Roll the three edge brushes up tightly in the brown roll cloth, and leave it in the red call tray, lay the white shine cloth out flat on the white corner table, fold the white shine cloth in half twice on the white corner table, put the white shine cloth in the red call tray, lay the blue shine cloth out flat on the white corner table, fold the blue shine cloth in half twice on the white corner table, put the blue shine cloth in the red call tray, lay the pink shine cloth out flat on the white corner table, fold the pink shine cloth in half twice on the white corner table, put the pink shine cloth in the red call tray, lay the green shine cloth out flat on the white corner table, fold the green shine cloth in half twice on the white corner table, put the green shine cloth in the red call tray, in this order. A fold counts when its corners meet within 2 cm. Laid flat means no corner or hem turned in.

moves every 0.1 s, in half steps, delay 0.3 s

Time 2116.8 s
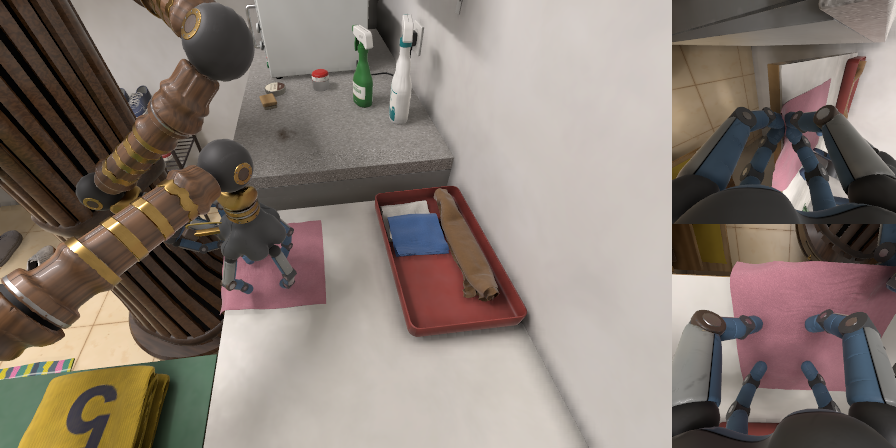C547 R457639344501600500559500581084t500448679i550500679m500552679r448500679e388566264 L428644375579561508536444575003t500513675i511500674m500490674r490502673e453538385

R468494470503502484500i497500500e422496472
R466494471503500484500t500506498i491500498m500491498r508500498
R466496475503500484500t500501500i499500500m500499500r501500500
R466498479501502486500t500499501i502500501r500500501
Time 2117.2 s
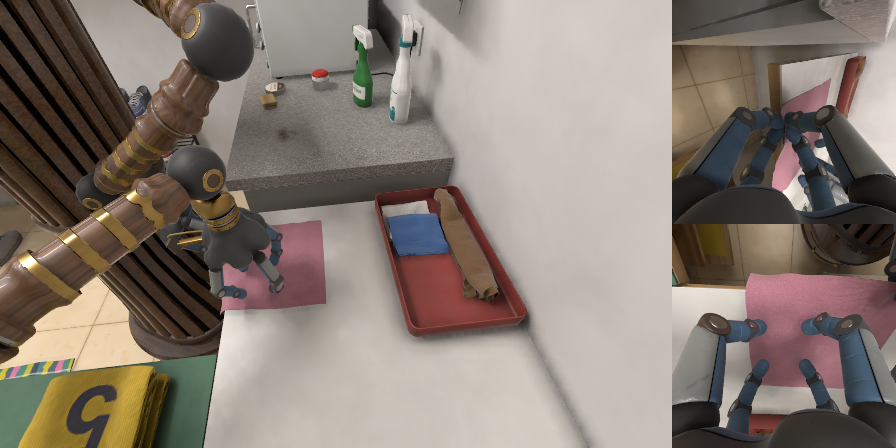C547 R452638338511599502559492580073t500454679i546500679m500547679r453500678e373566258 L428644375579561508536444575003t500513675i511500674m500490674r490502674e453538385

R467498483501502488500t500502501i498500501m500498501r502500501
R469498486501500488500
R467500489501500488500t500505500i495500500r505500500
R463502491501500490500t500505500i495500500m500496500r504500500
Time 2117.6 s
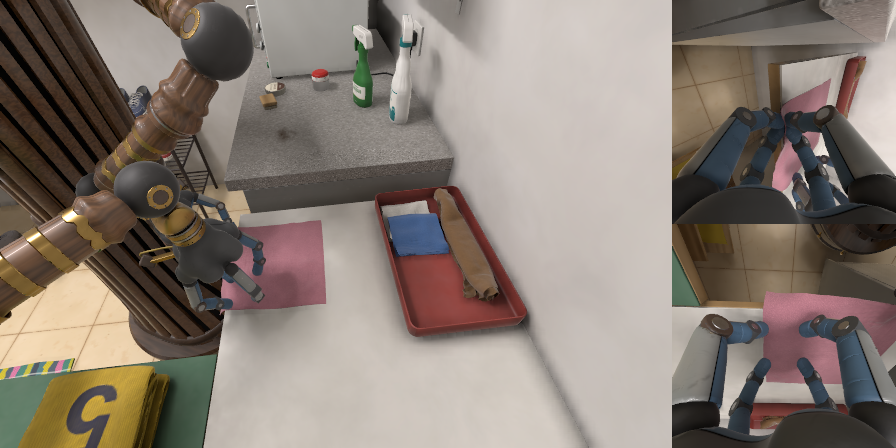C547 R445637332523597503559484580069t500455679i544500679m500544678r455500679e356566254 L428644375579561508536444575003t500513675i511500674m500490674r490502674e453538385

R463502491501500490500m500496500r504500500
R467502491501502490500t500502499i496500499m500496499r504500499
R471504492503502490500t500507497i489500496m500489496r511500496
R474506496503500488500t500501500i498500500m500499500r501500500
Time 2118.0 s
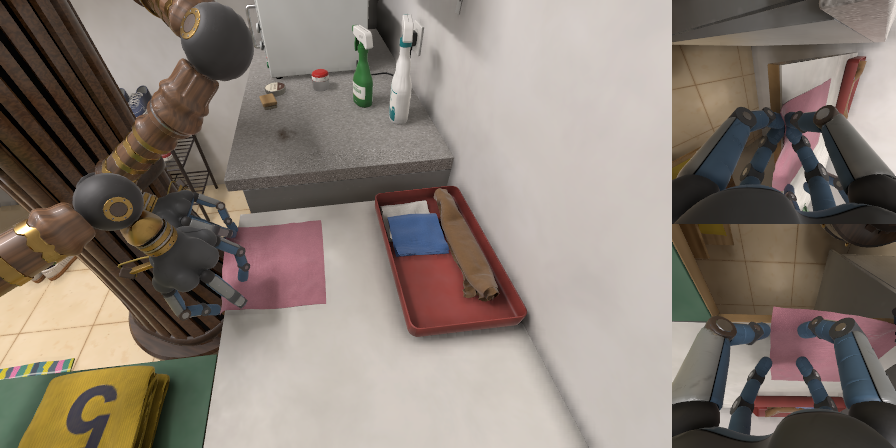C547 R438637329531595504557478579058t500462679i538500679m500540679r460500679e340566253 L428644375579561508536444575003t500513675i511500674m500490674r490502674e453538385

R478508500501500484500t500504499i495500498m500495498r505500498
R484512503503500482500t500497502i506500502m500504502r496500502
R487516507504502478500
R489520511504502476500i505500502e422518530
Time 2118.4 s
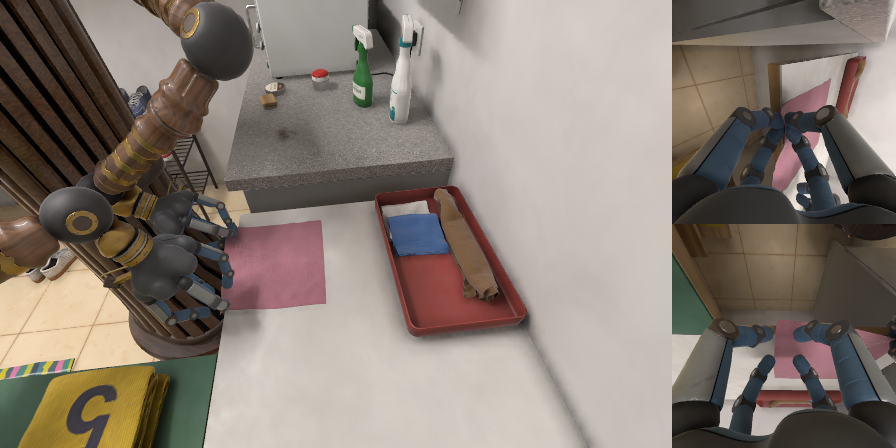C547 R432639327540591505555471579048t500466678i532500677m500533677r466500677e324567255 L428644375579561508536444575003t500513675i511499674m500490674r490502674e453538385

R489520515502502476500e436508523
R489520517504502474500e440500523
R489518519504500474500e442502525
R489514517502500478500e448508528
